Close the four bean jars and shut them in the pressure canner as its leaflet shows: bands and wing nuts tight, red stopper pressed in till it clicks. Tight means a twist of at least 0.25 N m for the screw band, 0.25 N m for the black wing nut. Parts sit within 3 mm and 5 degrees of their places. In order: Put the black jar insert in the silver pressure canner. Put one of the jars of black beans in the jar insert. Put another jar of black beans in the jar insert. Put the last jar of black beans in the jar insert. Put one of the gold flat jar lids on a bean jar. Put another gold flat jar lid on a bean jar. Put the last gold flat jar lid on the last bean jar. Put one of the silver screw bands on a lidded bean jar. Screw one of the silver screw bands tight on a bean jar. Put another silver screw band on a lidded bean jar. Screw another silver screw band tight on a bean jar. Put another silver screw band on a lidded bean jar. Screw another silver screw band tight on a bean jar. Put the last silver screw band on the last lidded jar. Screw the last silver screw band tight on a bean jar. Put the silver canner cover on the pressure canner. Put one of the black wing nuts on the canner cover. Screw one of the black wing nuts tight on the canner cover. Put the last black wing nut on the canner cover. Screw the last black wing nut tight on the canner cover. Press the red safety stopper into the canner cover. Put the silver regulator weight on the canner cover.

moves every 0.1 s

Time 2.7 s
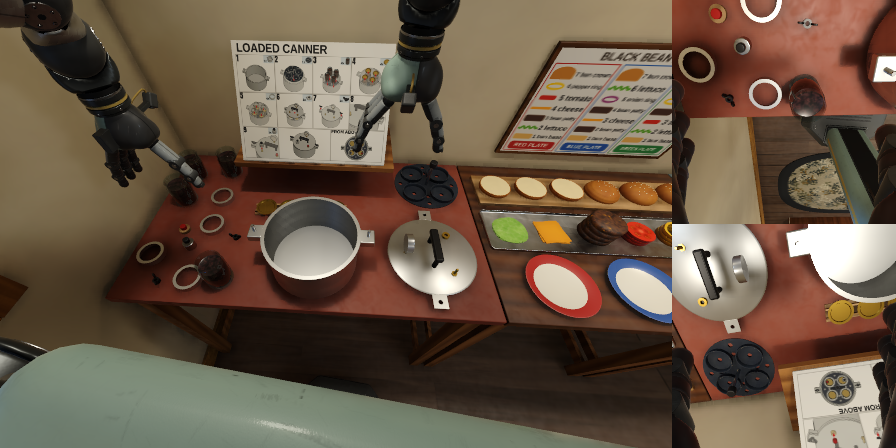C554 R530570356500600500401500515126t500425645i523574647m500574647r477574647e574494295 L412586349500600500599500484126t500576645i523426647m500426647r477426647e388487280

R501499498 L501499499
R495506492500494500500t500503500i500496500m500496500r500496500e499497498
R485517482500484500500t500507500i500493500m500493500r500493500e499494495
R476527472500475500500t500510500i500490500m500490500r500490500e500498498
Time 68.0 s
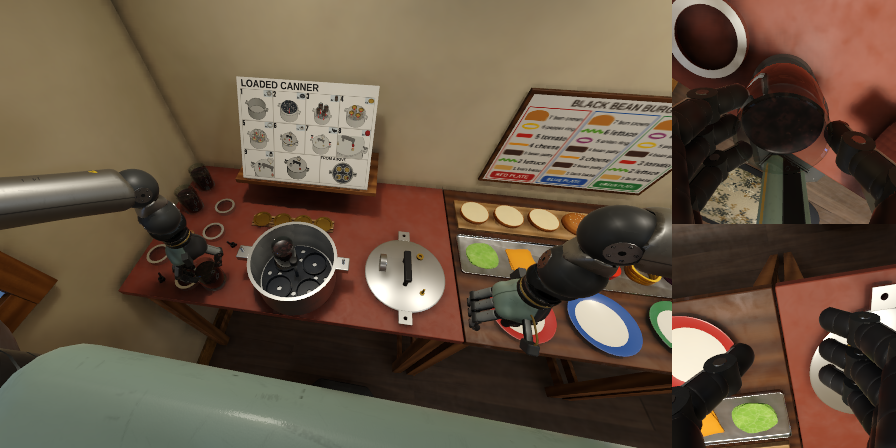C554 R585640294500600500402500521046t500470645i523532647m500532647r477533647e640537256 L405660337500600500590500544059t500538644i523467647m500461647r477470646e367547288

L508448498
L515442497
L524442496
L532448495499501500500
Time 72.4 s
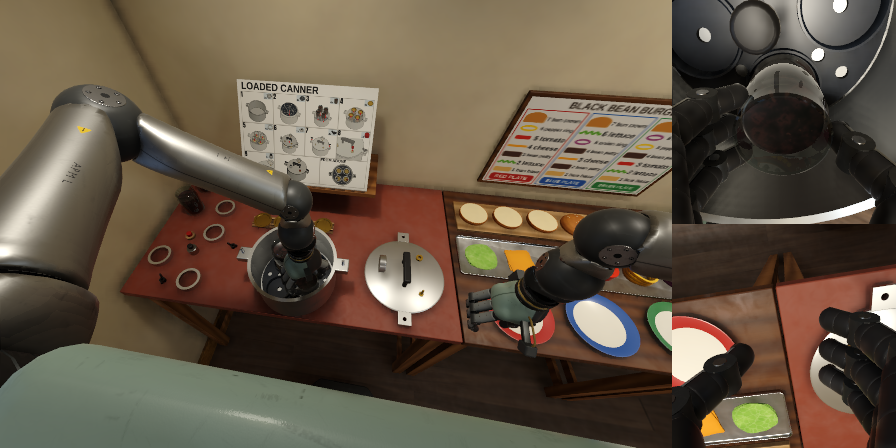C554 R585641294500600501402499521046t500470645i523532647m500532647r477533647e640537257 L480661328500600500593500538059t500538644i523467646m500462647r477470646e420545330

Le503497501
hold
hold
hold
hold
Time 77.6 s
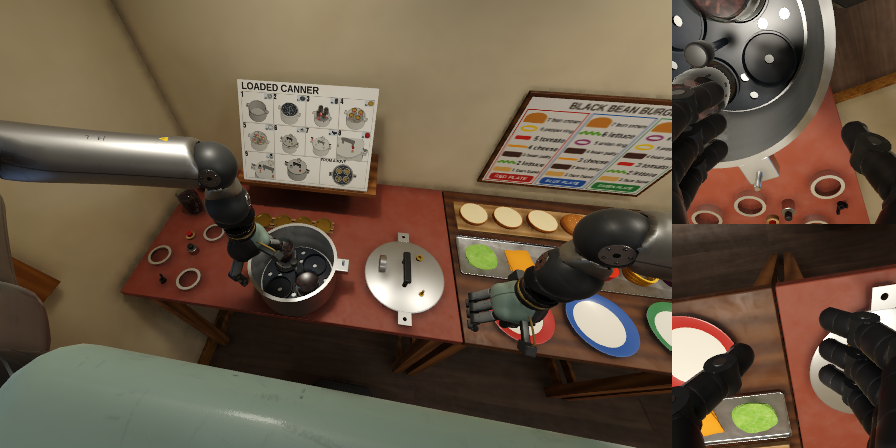C554 R585642294500600501402499521046t500470645i523532647m500532647r477533647e640537257 L452641328500600500444500417081t500551645i523451647m500452647r477451647e386541312

hold
L499499499 B501500499
B507501492
B518502479
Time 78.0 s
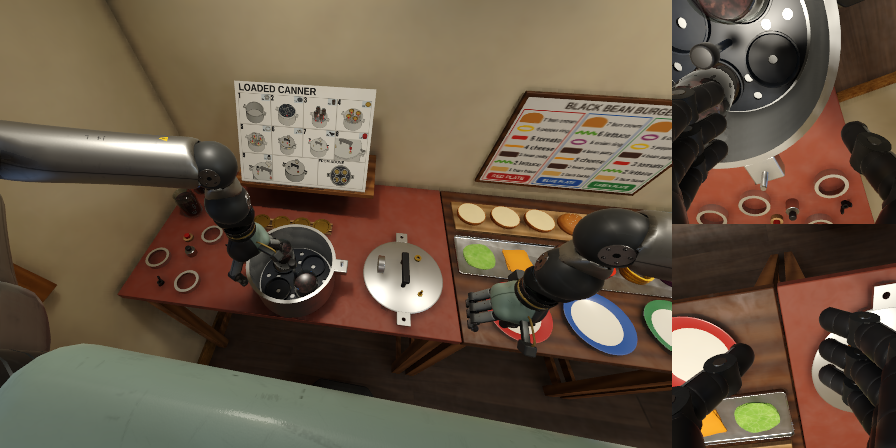C553 R585641294500600501402500521046t500470645i523532647m500532647r477533647e640538259 L452640329500600500444500417081t500551645i523451647m500452647r477451647e386541311

B530502465
B540503455
B544503450
B545503449
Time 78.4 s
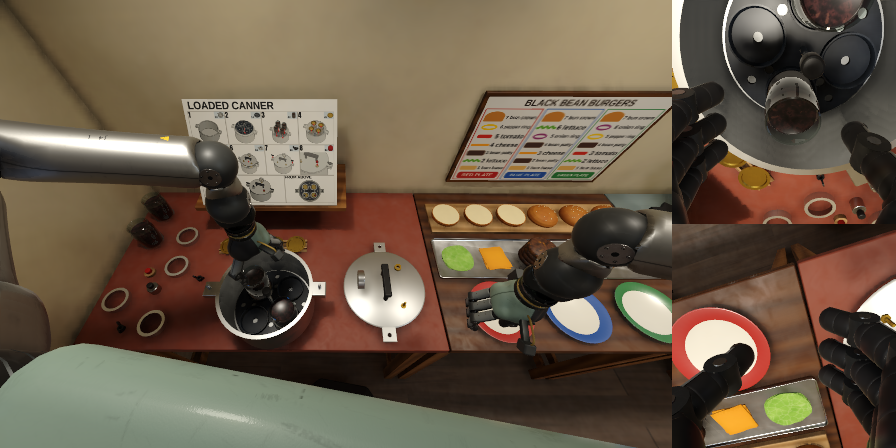C554 R585642294500600500402500521046t500470645i523532647m500532647r477533647e639537257 L452641328500600499444499417082t500551645i523451647m500452647r477451647e385541307

B539503455
B531503464
B520501476
B507500490
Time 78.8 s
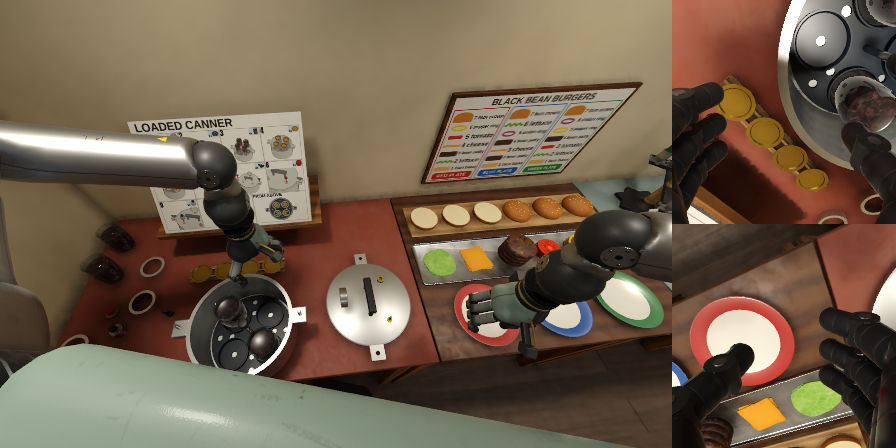C554 R585642293499600500402499521046t500470645i523532647m500532647r477533647e640537254 L451641327500600499444499417082t500551645i523451647m500452647r477451647e386541310

hold
hold
hold
hold
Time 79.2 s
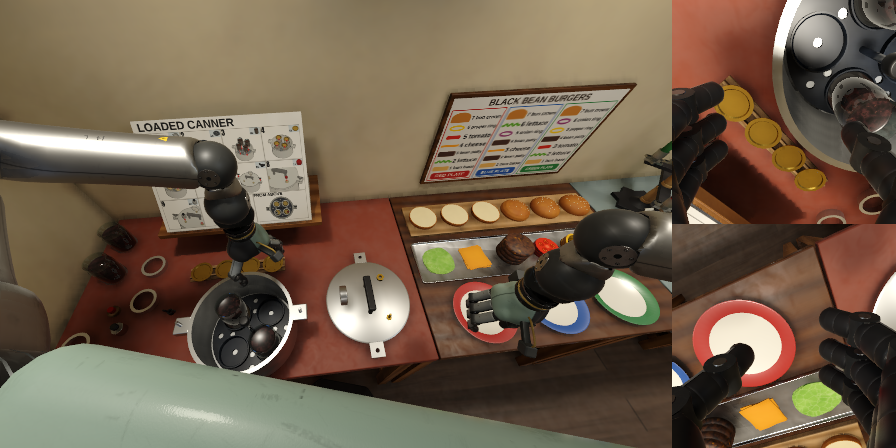C553 R585641294500600501402499521046t500470645i523532647m500532647r477533647e641538257 L452640329500600500444500417082t500551645i523451647m500452647r477451647e386541313

hold
hold
hold
hold
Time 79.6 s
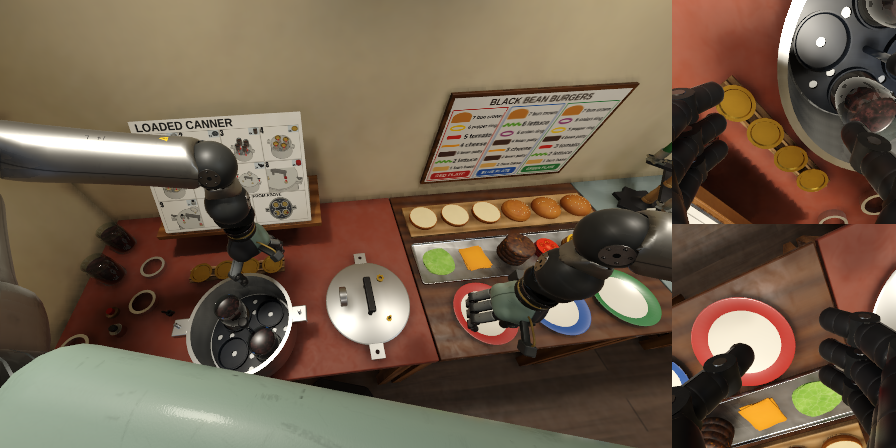C554 R585642294500600501402499521046t500470645i523532647m500532647r477533647e640537256 L451640328500600500444500417082t500551645i523451647m500452647r477451647e386541311

hold
L485492501
L469486504
L454490505
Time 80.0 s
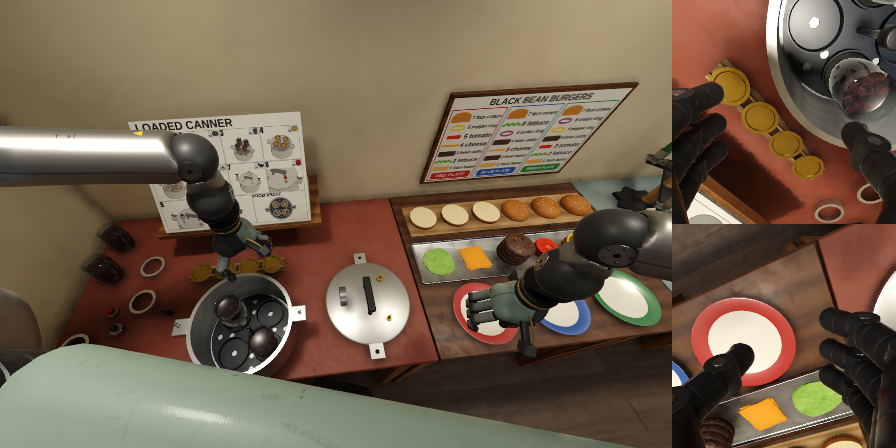C554 R585642294499600501402499521046t500470645i523532647m500532647r477533647e640537256 L442637329500600500444500417082t500551645i523451647m500452647r477451647e380540306

L444499505
L440504506
L440505507
L441505507
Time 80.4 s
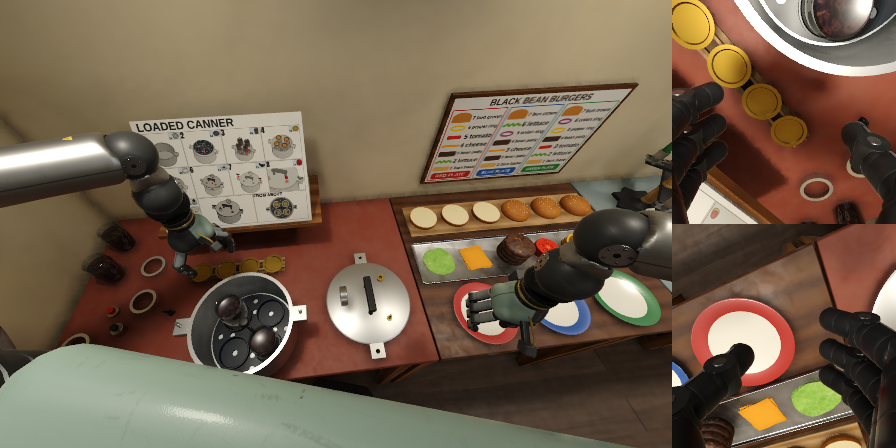C554 R585641294500600501402499521046t500470645i523532647m500532647r477533647e641538257 L416639333500600500444500417082t500551645i523451647m500452647r477451647e367543288

L442504507
L442504507
L442504506
L445504505
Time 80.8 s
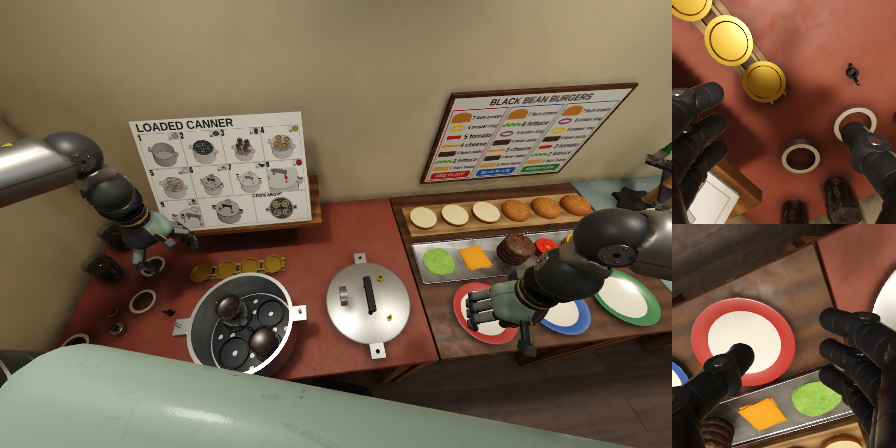C554 R585641294500600501402499521046t500470645i523532647m500532647r477533647e640537257 L390641336500600499444500417082t500551645i523451647m500452647r477451647e361546275

L449504505
L454503506
L459503505
L462503504
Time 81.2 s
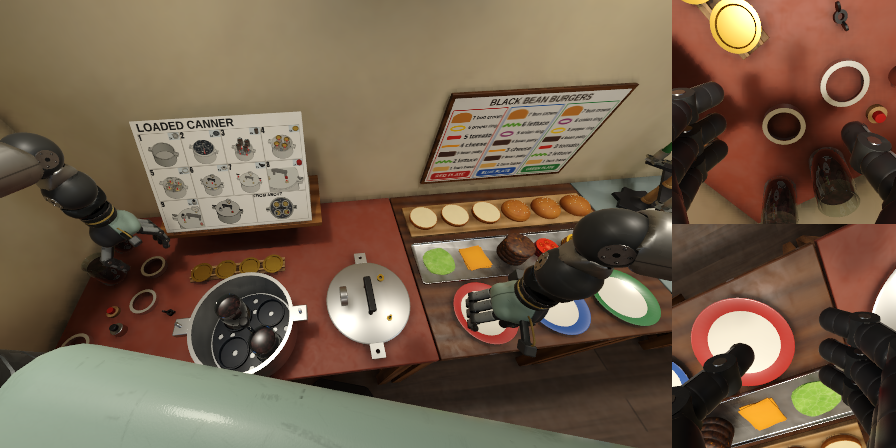C554 R585641294500600501402500521046t500470645i523532647m500532647r477533647e641537257 L370643339500600499444500417082t500551645i523451647m500452647r477451647e360547271

L462502504
L459502505
L453503505
Re499500501 L448504506e505496516
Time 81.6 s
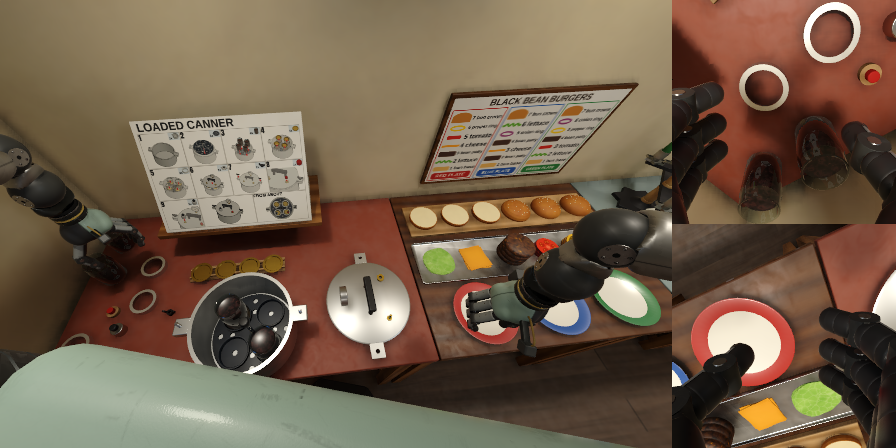C554 R585641294500600501402500521046t500470645i523532647m500532647r477533647e641538257 L351645341500600499444500417082t500551645i523451647m500452647r477451647e360547272

L444504507500500500500
L444506507
L448510505
L461514504501500501500
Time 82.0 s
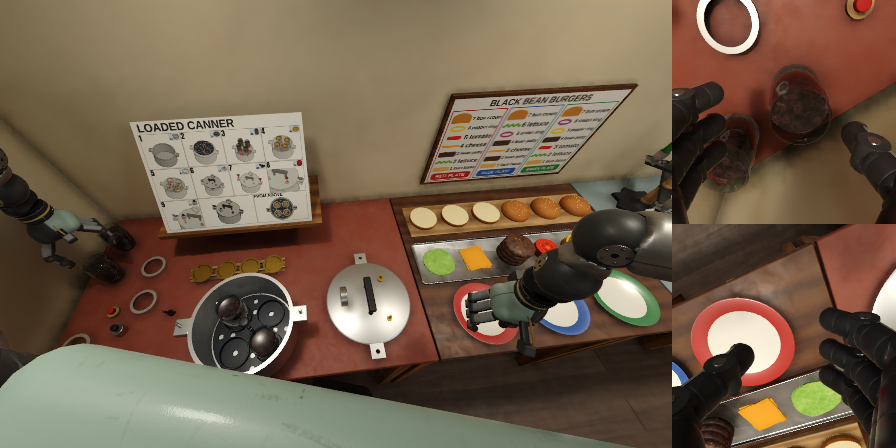C554 R585642294500600501402500521046t500470645i523532647m500532647r477533647e641538257 L329648344501600499444500417082t500551645i523451647m500452647r477451647e366549286

L478518502
L490512499
L498503499
hold
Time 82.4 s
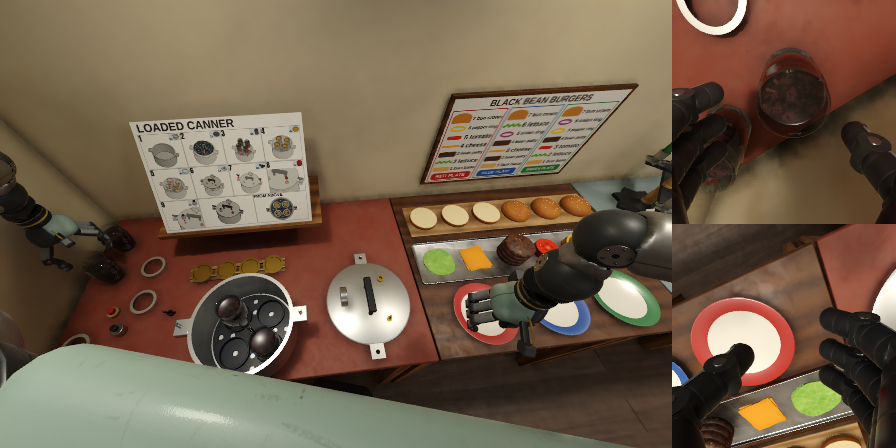C554 R585642294500600501402500521046t500470645i523532647m500532647r477533647e641538257 L323654345500600500444500417082t500551645i523451647m500452647r477451647e370553292

hold
hold
hold
L502499499
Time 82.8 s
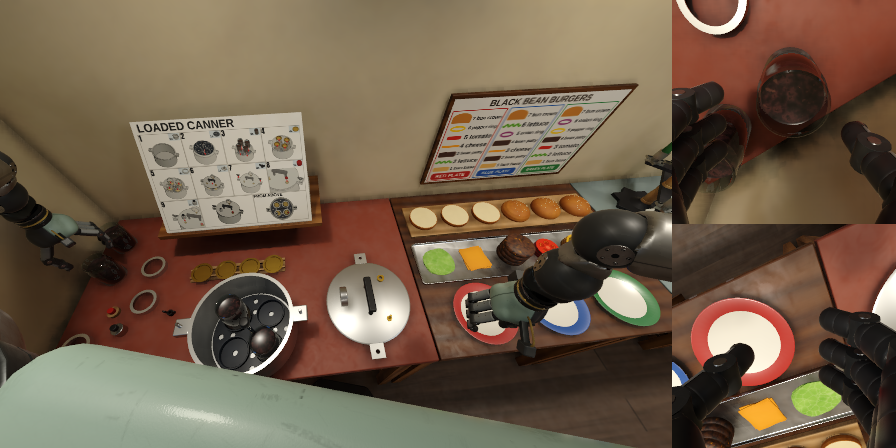C554 R585642294500600501402500521046t500470645i523532647m500532647r477533647e641538257 L323654345500600500444500417082t500551645i523451647m500452647r477451647e370553292

L503498498
hold
hold
hold
L501499499
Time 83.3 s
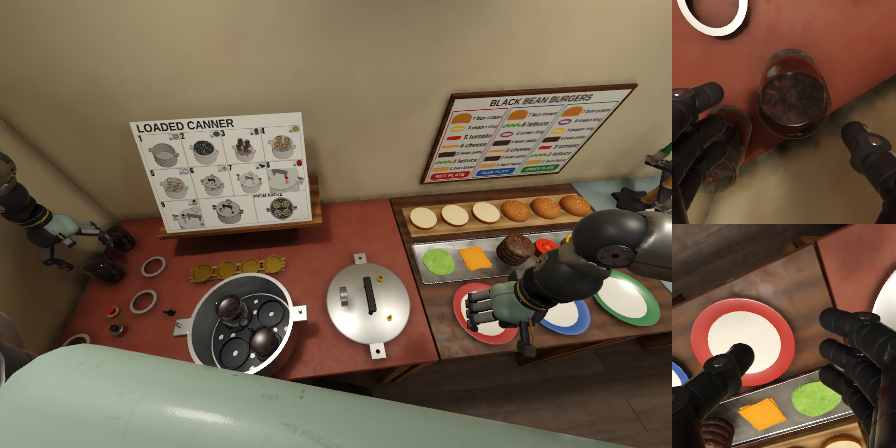C554 R585642294500600501402500521046t500470645i523532647m500532647r477533647e641538257 L323653345500600500444500417082t500551645i523451647m500452647r477451647e369553292

L500505497
L498515493
L498521493
L499523496
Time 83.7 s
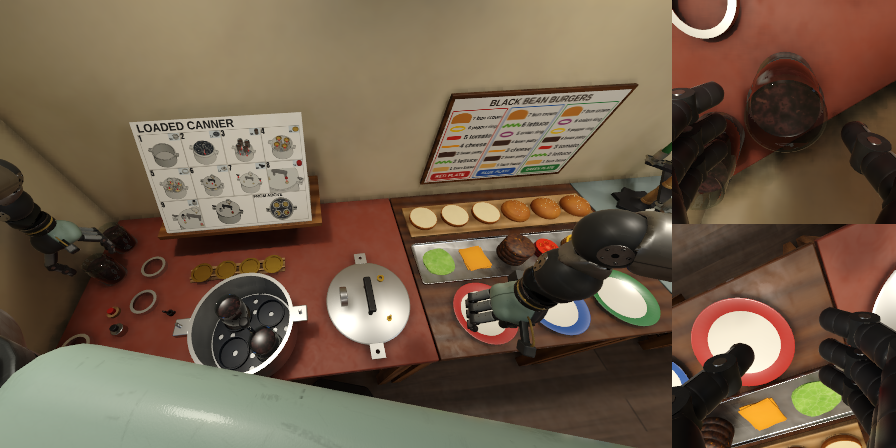C554 R585642294500600501402500521046t500470645i523532647m500532647r477533647e641538257 L323660343500600500444500417082t500551645i523451647m500452647r477451647e370556292

L501517498
L501507498
L501500498
hold
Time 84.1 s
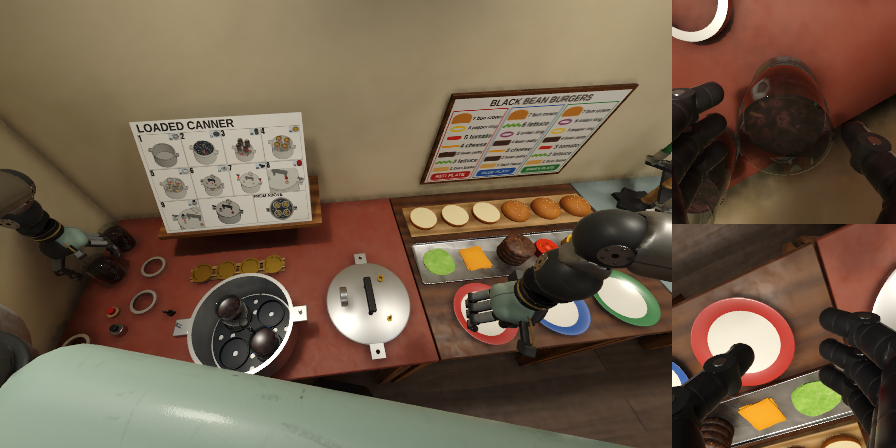C554 R585642294500600501402500521046t500470645i523532647m500532647r477533647e641538257 L322665343500600500444500417082t500551645i523451647m500452647r477451647e372560293

hold
hold
L501499500t500498500i500502500m500501500r500502500
Lt500494500i500505500m500505500r500505500
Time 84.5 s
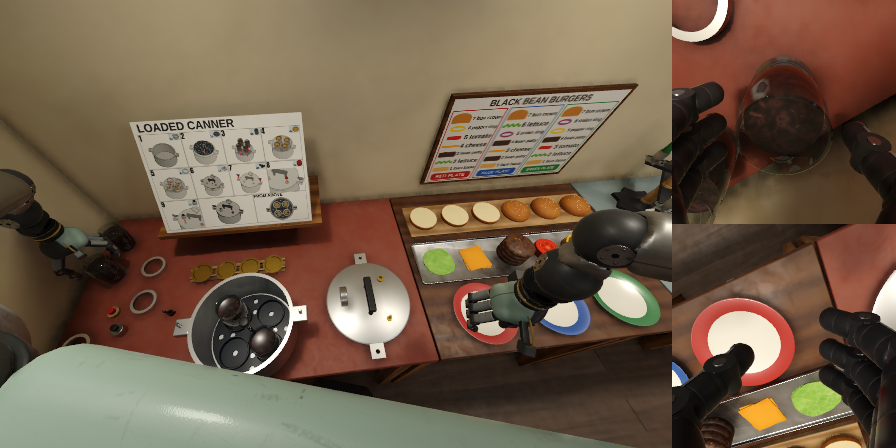C554 R585642294500600501402500521046t500470645i523532647m500532647r477533647e641538257 L322665343500600500444500417081t500551645i523452647m500452647r477451646e372560294

L501499499t500491500i500509500m500508500r500509500
Lt500489500i500511500m500511500r500511500
Li500512500m500511500r500512500
Lt500493500i500511500m500511500r500511500
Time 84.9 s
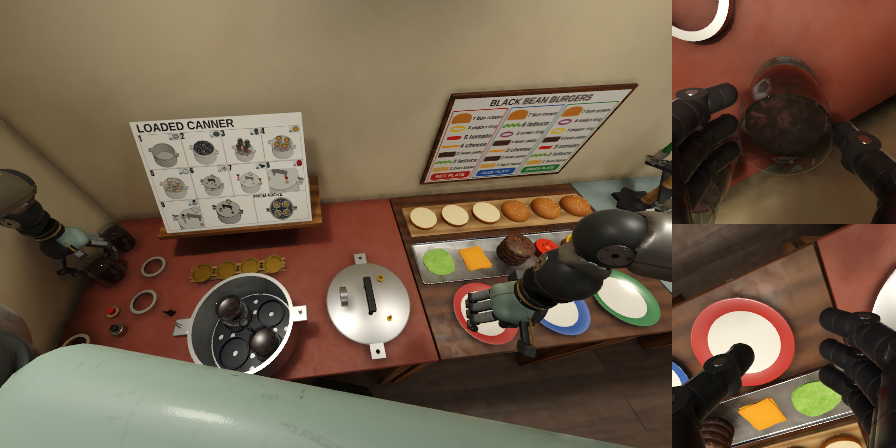C554 R585642294500600501402500521046t500470645i523532647m500532647r477533647e641538257 L322665343500600500444500417062t500541645i523462647m500461647r477462647e372560294

Lt500501500i500505500m500501500r500505500
Lt500500499i500500499r500499500
Lt500490498i500503499m500505499r500502499
Lt500479496i500508498m500511498r500508498
Lt500473494i500512498m500515497r500512498
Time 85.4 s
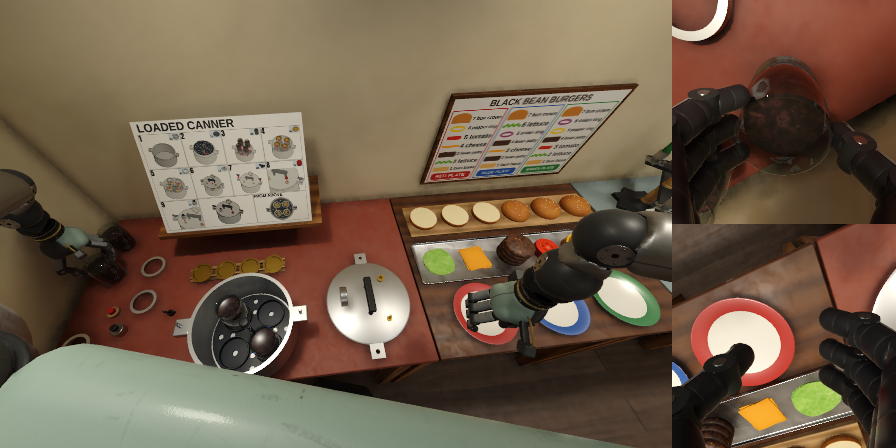C554 R585642294500600501402500521046t500470645i523532647m500532647r477533647e641538257 L322665343500600500444500417059t500538645i523469646m500462647r477469646e372560294

Lm500516497
Lt500474494i500513498m500519497r500512498
Li500512498
Lt500475494m500518497r500511498
L502498499i500511498
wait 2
Lt500476494m500517497r500510498
hold
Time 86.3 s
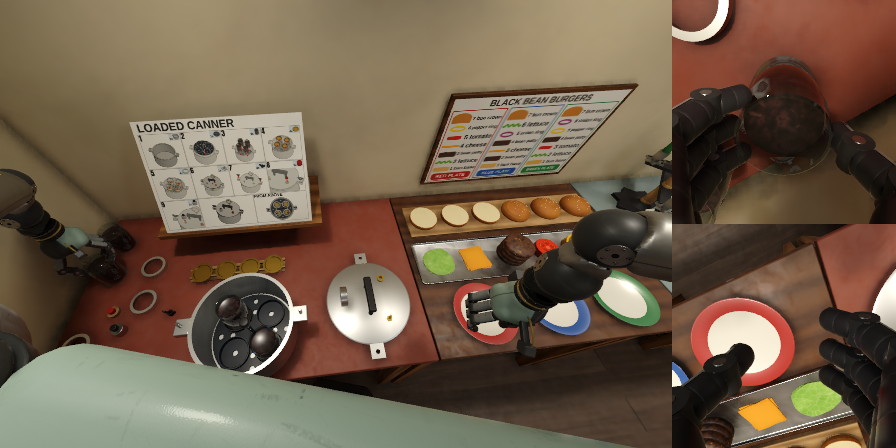C554 R586642294500600501402500521046t500470645i523532647m500532647r477533647e641538257 L323665343500600500444500417058t500538645i523470646m500462647r477470646e372560294

L502491499
L504479499500501500500t500477495
L511470498500504500500
L522465498500509500500
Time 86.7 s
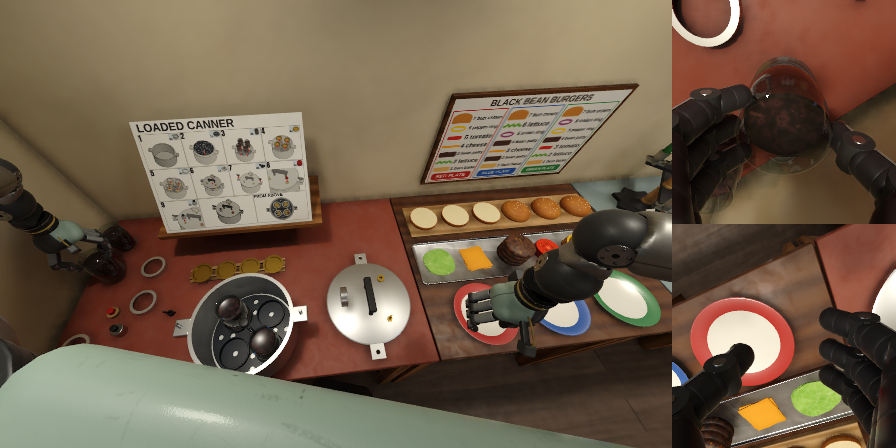C554 R586642294500600500402500521046t500470645i523532647m500532647r477533647e641538256 L326656343500600500440500420058t500538645i523470646m500462647r477470646e369554289

L536467498500515500500
L550474499500521500500
L558479500500525500500
L559480500500526499500
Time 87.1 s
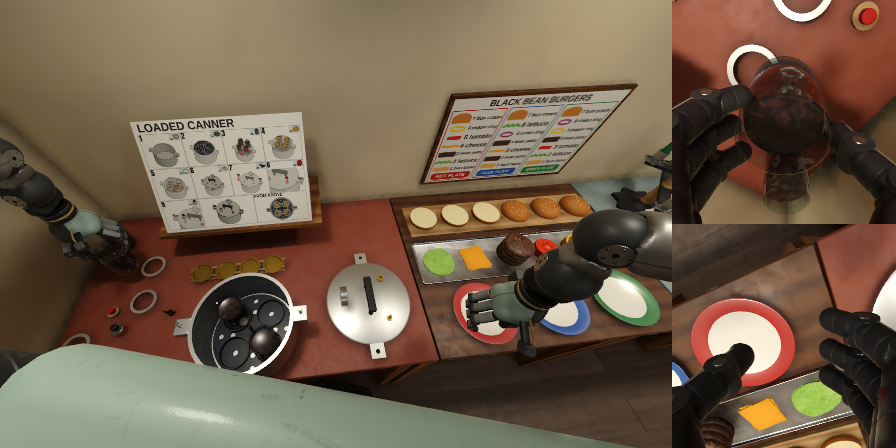C554 R586642294500600501402500521046t500470645i523532647m500532647r477533647e641538257 L347646343499600500417500444058t500538645i523470646m500462647r477470646e362547277

L557481500500525499500
L551483499500522499500
L548485499499521499500
L545485499499519499500
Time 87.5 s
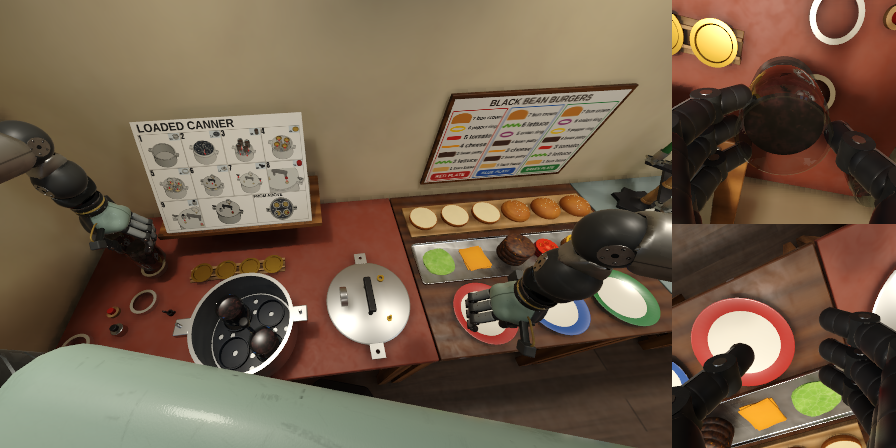C554 R585642294500600501402500521046t500470645i523532647m500532647r477533647e641538257 L369639343500600500403500475058t500538645i523470646m500462647r477470646e361546274

L543486500500518500500
L540486499500517500500
Re499500501 L539487499500517499500e505493512
L540486499500518499500
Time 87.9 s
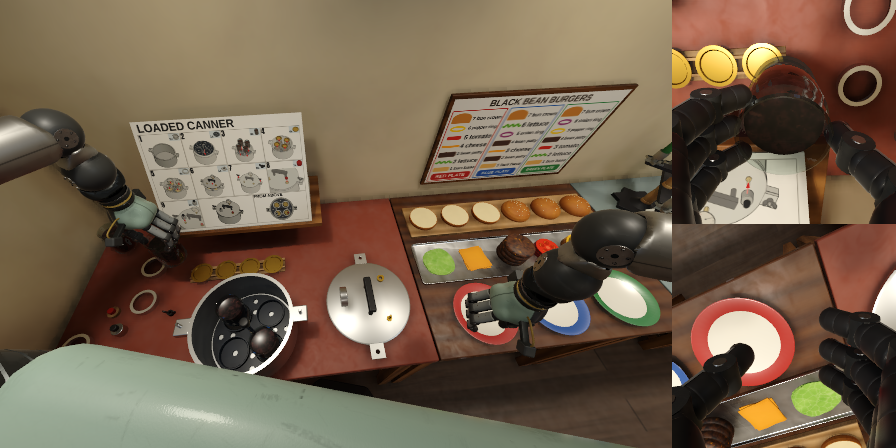C554 R585642294500600500402500521046t500470645i523532647m500532647r477533647e641538257 L387634344500600500400500501058t500538645i523470646m500463647r477470646e362545277

L540486499500517500500
L540487499500517500500
L541486500500518499500
L542486499499518499500e512486522
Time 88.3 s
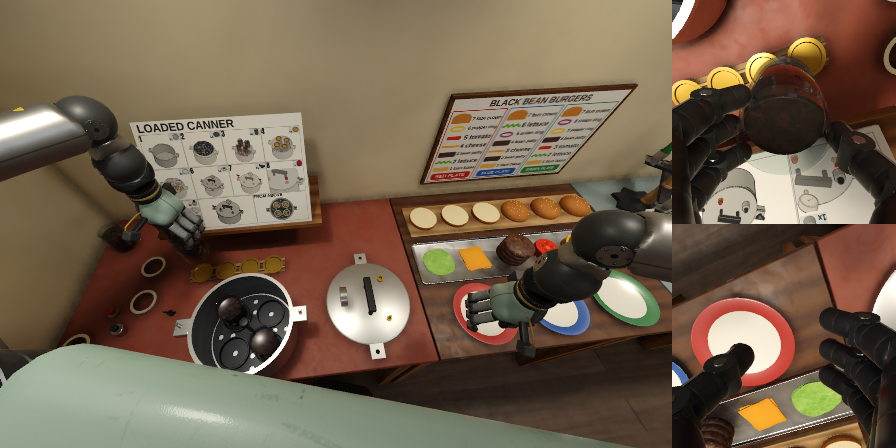C554 R585642294500600501402500521046t500470645i523532647m500532647r477533647e641538257 L404629344500600500404500528058t500538645i523470646m500463647r477470646e365543284

L544485499500519500500e516479525
L548483500500521500500e521478529
L547484499500521500500e522479528
L541486499500518500500e521478524
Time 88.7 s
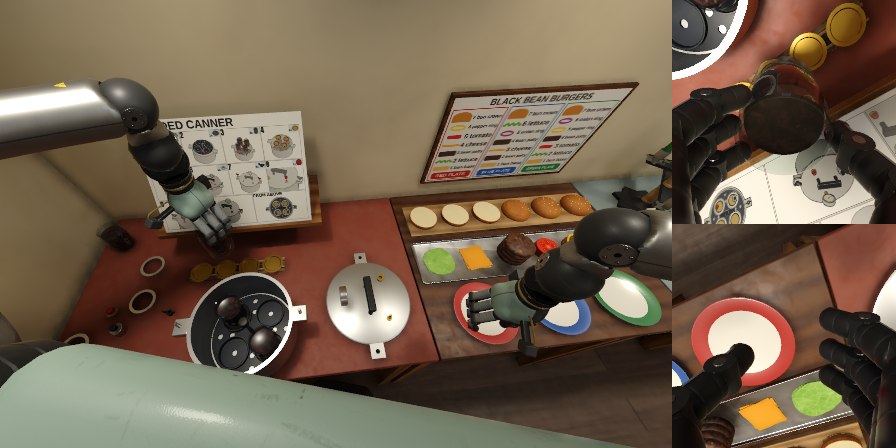C554 R585641294500600501402500521046t500470645i523532647m500532647r477533647e640538256 L424623344499600500417499556058t500538645i523470646m500462647r477470646e372533295

L527490498500512499500e516484516
L511495498
hold
L498499499500500500500
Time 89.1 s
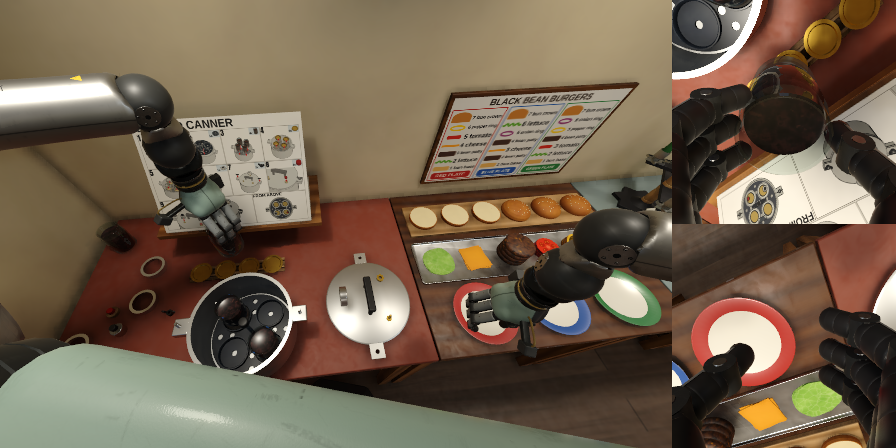C554 R585641294500600501402500521046t500470645i523532647m500532647r477533647e640538256 L429621344500600500421500562058t500538645i523470646m500462647r477470646e376529298

L499498499
hold
hold
hold
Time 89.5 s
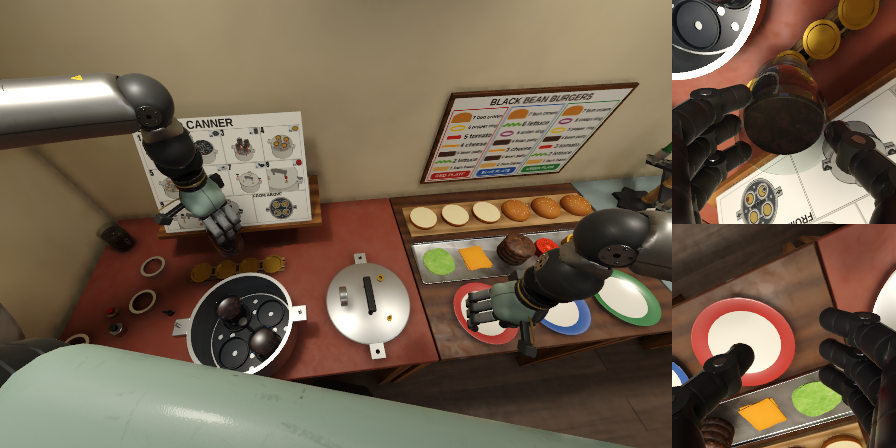C554 R585641294500600501402500521046t500470645i523532647m500532647r477533647e640538256 L429621344500600500422500562058t500538645i523470646m500462647r477470646e376529298

hold
hold
B496500500
B486501500
L499498497 B471501500
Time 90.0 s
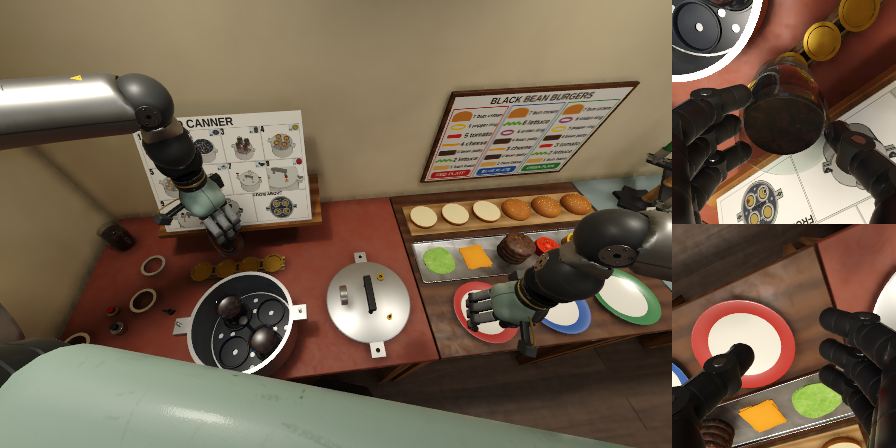C554 R585642293500600500402500521046t500470645i523532647m500532647r477533647e640538254 L429622343500600499421500562058t500538645i523470646m500463647r477470646e375529296

B457502500
B447502500
B443502500
B444502500
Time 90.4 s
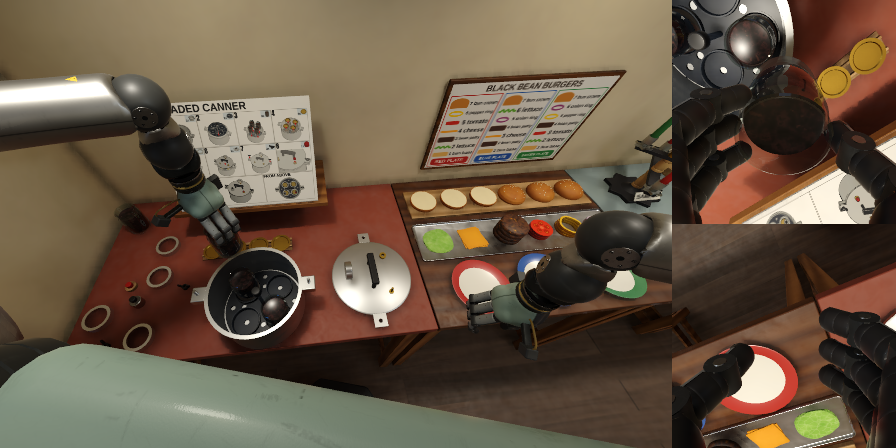C554 R585641293500600501402500521046t500470645i523532647m500532647r477533647e640538252 L429621343500600500421500562058t500538645i523470646m500462647r477470646e374529294

L502500504 B450503499
B461502499
B475501500
hold
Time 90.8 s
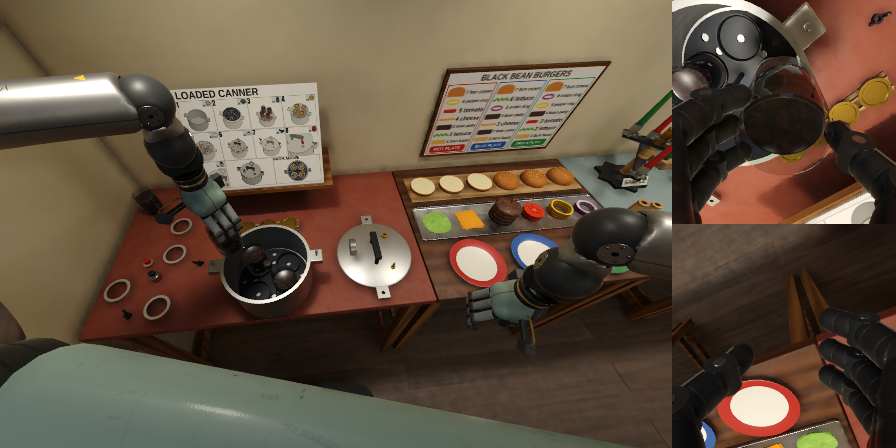C553 R586641295500600501402500521046t500470645i523532647m500532647r477533647e641538258 L429621345500600500421500562058t500538645i523470646m500462647r477470646e377529300

hold
hold
hold
hold
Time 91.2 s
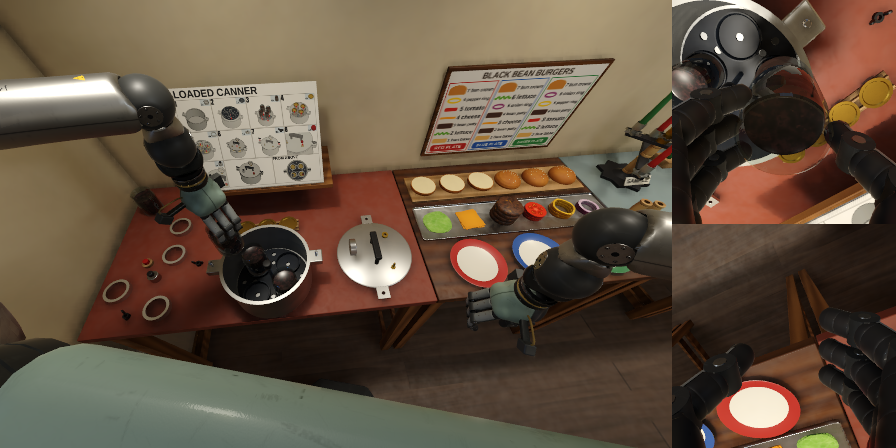C554 R585642294500600500402500521046t500470645i523532647m500532647r477533647e640538255 L429622344500600500421500562058t500538645i523470646m500463647r477470646e376529298

hold
hold
hold
hold
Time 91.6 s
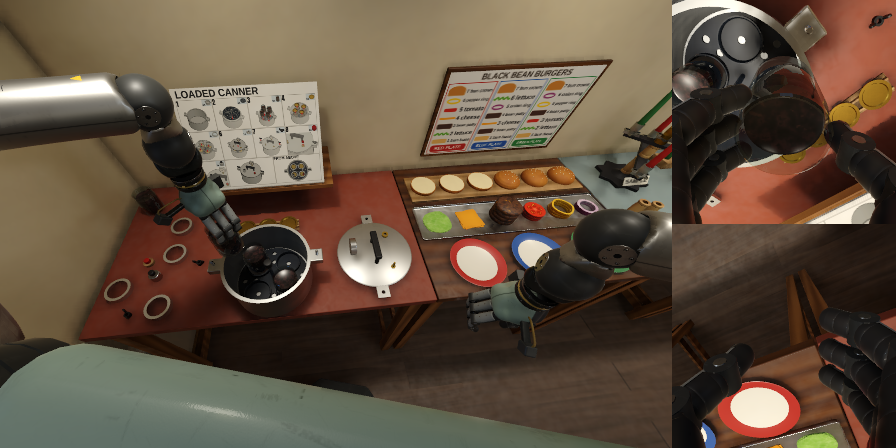C553 R585641294500600501402500521046t500470645i523532647m500532647r477533647e641538257 L429621344500600500421500562058t500538645i523470646m500462647r477470646e376529299

hold
L507501489
L514504477
L520507469
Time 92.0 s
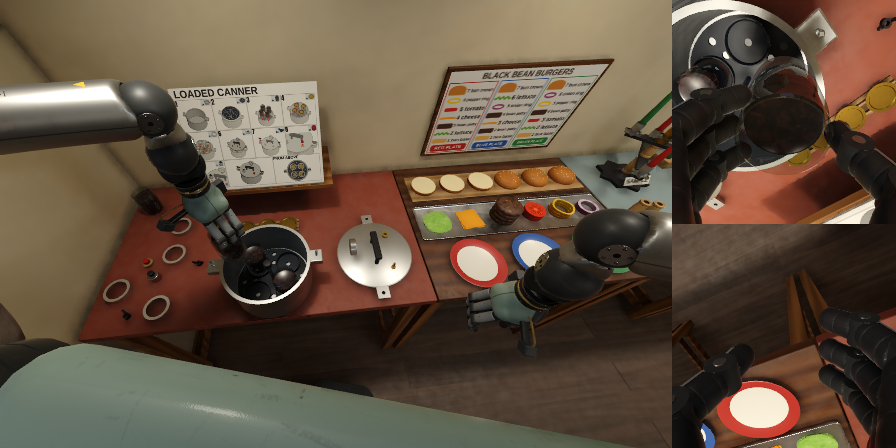C554 R585641294500600500402500521046t500470645i523532647m500532647r477533647e640538256 L432623340500600500421500562058t500538645i523470646m500463647r477470646e376530298

L523508466
L520507471
L514504480
L507502489
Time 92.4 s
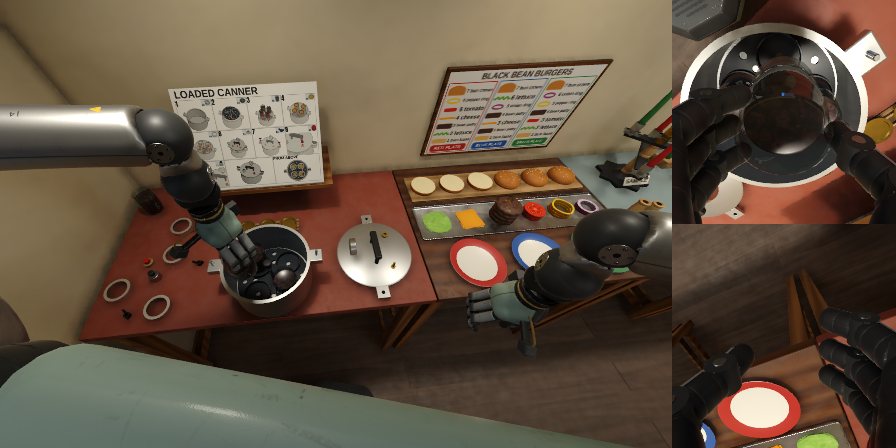C554 R585641294500600501402499521046t500470645i523532647m500532647r477533647e640538257 L440627328500600500421500562058t500538645i523470646m500463647r477470646e377531301

hold
hold
hold
hold
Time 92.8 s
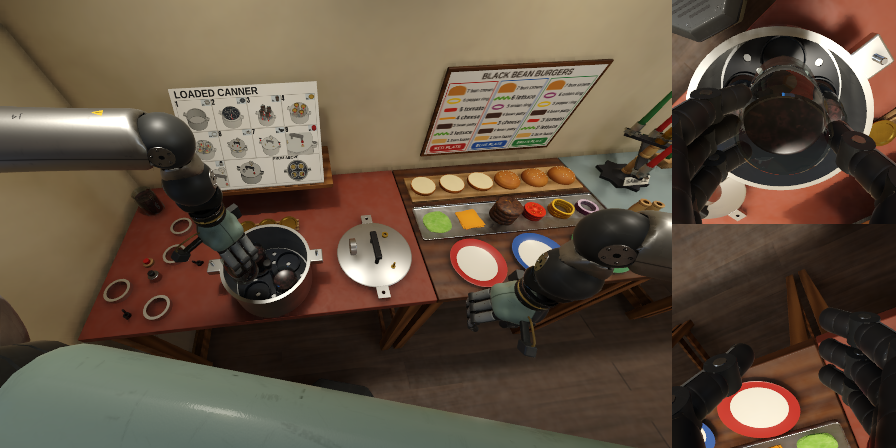C554 R585641294500600501402500521046t500470645i523532647m500532647r477533647e640538256 L441627327500600500421500562058t500538645i523470646m500462647r477470646e377531301

hold
hold
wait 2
L500511498
L500525497e504508507
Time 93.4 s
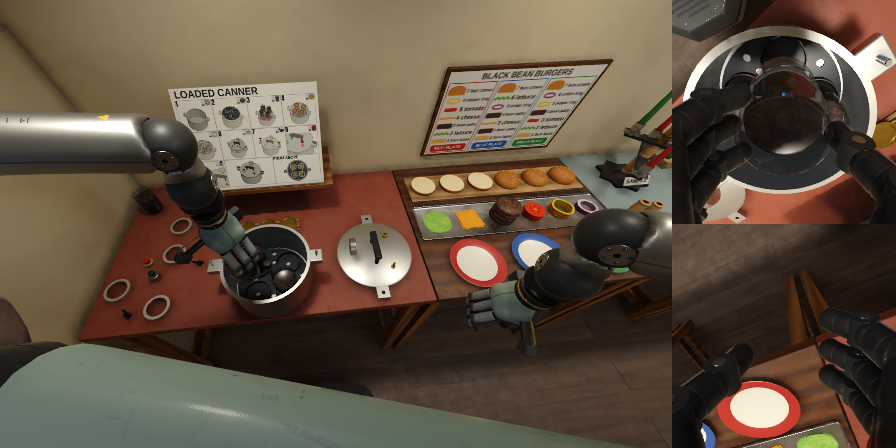C554 R585641294500600501402499521046t500470645i523532647m500532647r477533647e640538257 L441631327500600500421500562058t500538645i523470646m500463647r477470646e378532302

L499534497e506512509
L500536499e507515510
L500538499e506521509
L500537498e503526506
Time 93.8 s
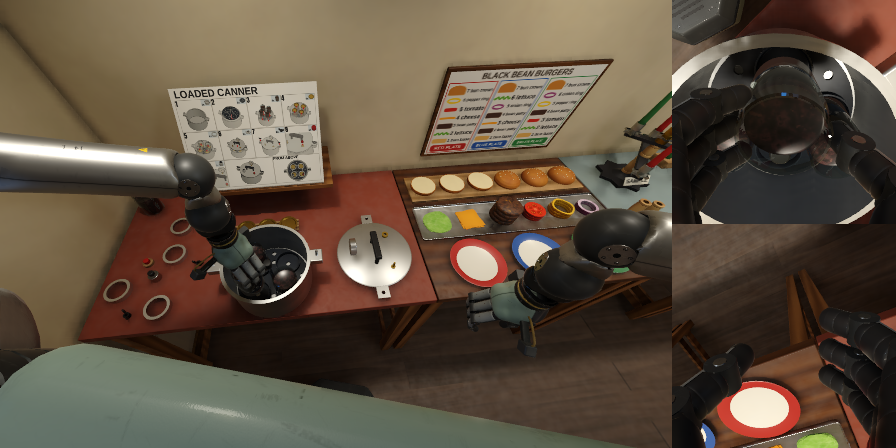C554 R585641294500600501402500521046t500470645i523532647m500532647r477533647e640538256 L441648327500600500421500562058t500538645i523470646m500462647r477470646e380539306

L500531498i500512497
L499522498
L500511499
hold
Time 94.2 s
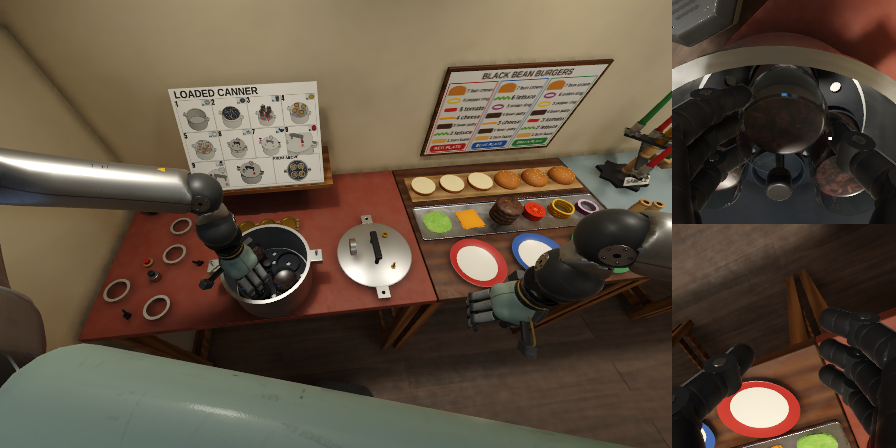C554 R585641294500600501402500521046t500470645i523532647m500532647r477533647e640538256 L441657327500600500421500562058t500538645i523470646m500463647r477470646e382546307

hold
hold
hold
Lt500478496i500511497m500516498
L500500498
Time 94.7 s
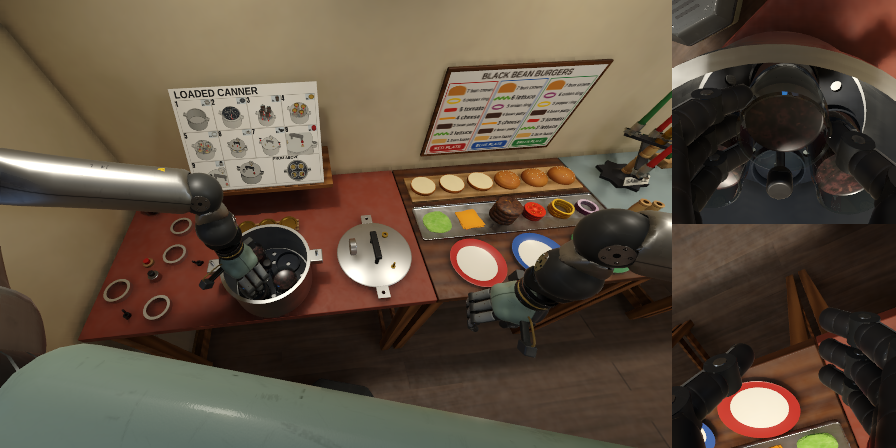C554 R585641294500600501402500521046t500470645i523532647m500532647r477533647e640538256 L441657327500600500421500562057t500538645i523471646m500463647r477470646e381546307

L500502498
L500503499
L500503499
L500503499
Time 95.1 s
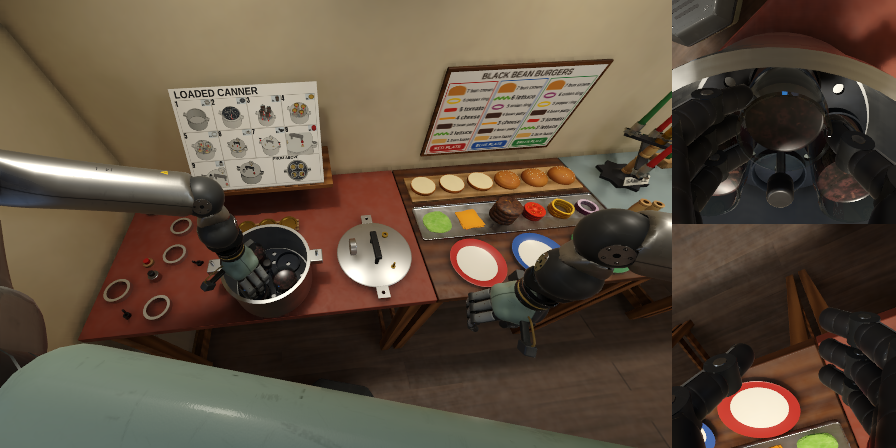C554 R585642294500600501402500521046t500470645i523532647m500532647r477533647e640538256 L441659327500600500421500562057t500538645i523471646m500463647r477470646e382547308

L500503499
L500503499
L500503499
L500498499
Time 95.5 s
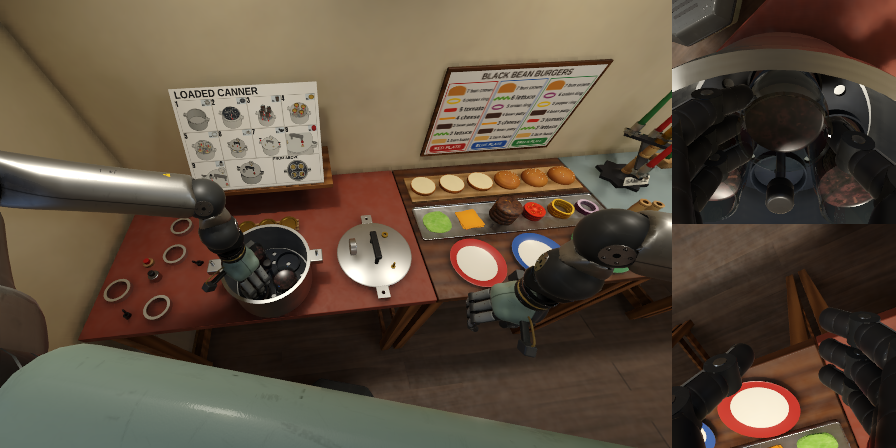C554 R585642294500600501402499521046t500470645i523532647m500532647r477533647e640538257 L441661327500600500421500562057t500538645i523471646m500463647r477470646e382548308

hold
hold
L500498499
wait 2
L500500498t500485498i500507499m500510499r500506499
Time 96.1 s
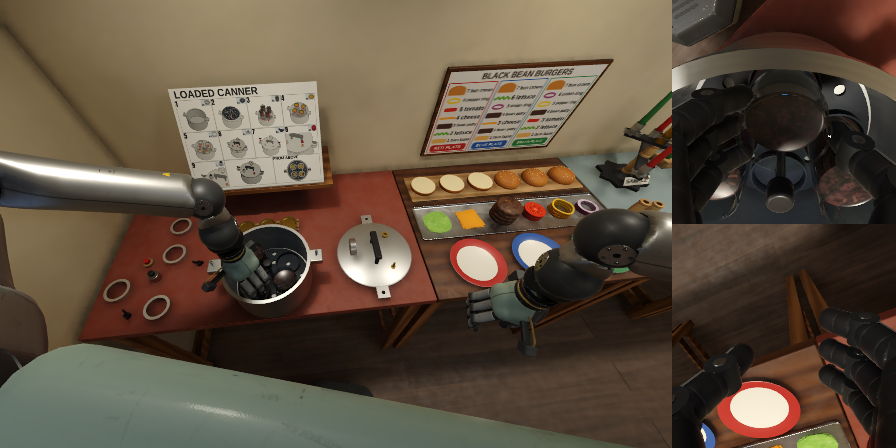C554 R585641294500600501402500521046t500470645i523532647m500532647r477533647e640538256 L441660327500600500421500562057t500538645i523471646m500463647r477470646e382548308

Lt500496500i500502500m500503500r500502500
Lt500501500i500499500m500499500r500499500
hold
Li500499500m500499500r500499500
Lt500500499i500499500m500499500r500499500
L499500499t500503500i500496500m500496500r500496500
Lt500507500i500489500m500493500r500489500
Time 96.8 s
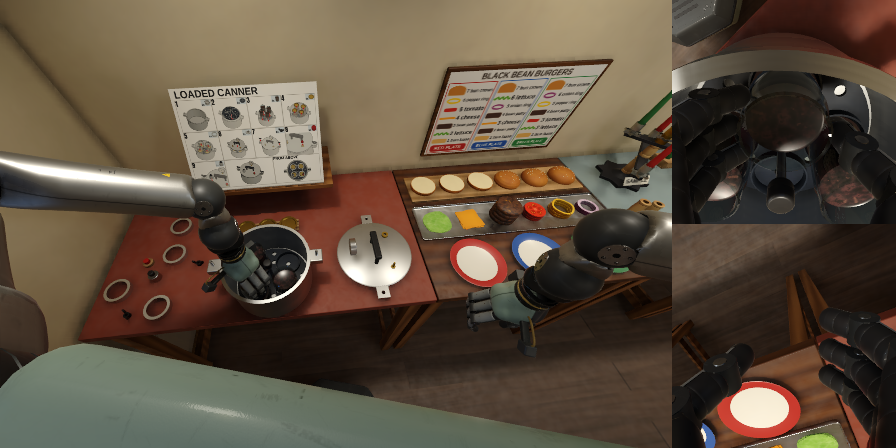C554 R585642294500600501402499521046t500470645i523532647m500532647r477533647e640538257 L441661327500600500421500562063t500541645i523468646m500461647r477468646e382548308

Lt500509500i500486501m500492500r500486501
Lt500506500m500495500
L500499499t500500499i500496500m500501499r500496500
L500487499t500501500i500497500m500499500r500497500
